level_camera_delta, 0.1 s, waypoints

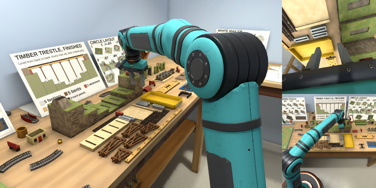R -15 333 951, 14 96 23, -84 0 54, 44. Base. Camera 445, 0 38 92, 100 1 0

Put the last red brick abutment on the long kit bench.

R462456580481500512501 B501500500
